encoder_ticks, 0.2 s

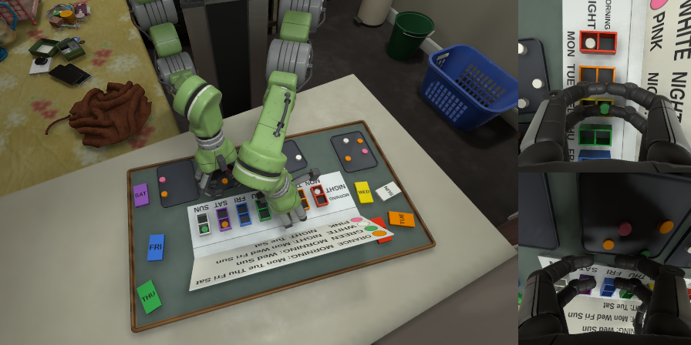R joints -11 -16 47 93 128 138 33, 488 -115 37, 28 7 -96, -27 96 -1, 25, tips 18 -21 131, 18 21 131, -18 20 130, -18 -20 130. L joints -26 30 36 37 102 147 -36, 578 36 37, -2 34 -94, 100 4 0, 0, tips 18 9 130, 18 -4 130, -18 -13 131, -18 14 130. Torso joints 634. Base. Camera 810 -107 666, -48 12 -87, 23 97 0
1922,1864,2588,3111,3507,3621,2427,25,18,-21,131,18,21,131,-18,20,130,-18,-20,130,1749,2393,2454,2471,3208,3716,1634,0,18,9,130,18,-4,130,-18,-13,131,-18,14,130,634,0,0,2048

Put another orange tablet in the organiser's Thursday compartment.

1913,1858,2554,3127,3532,3586,2456,25,18,-21,131,18,20,131,-18,20,130,-18,-20,130,1749,2393,2453,2472,3209,3716,1635,0,18,7,130,18,-2,129,-18,-10,130,-18,11,129,634,0,0,2048
